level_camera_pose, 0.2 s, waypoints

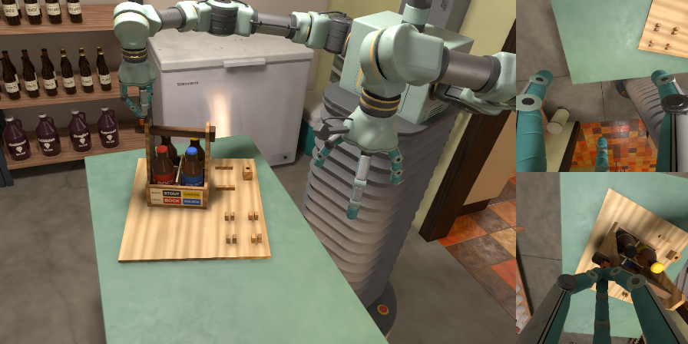R -271 574 989, 0 100 0, 100 0 1, 0, tips 0 -7 147, 6 4 147, -7 4 147. L 214 449 579, 0 100 1, -71 0 70, 142, tips 0 82 147, 71 -41 147, -71 -41 147. Base. Camera 860, 5 61 79, 100 -8 0
R432643497500600500600500501000t500500500i500500500m500500500 L553612395500600501429500570142t500500500i500500500m500500500 B500500500

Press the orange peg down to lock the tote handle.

R432649497t500505497i494496497m505496497
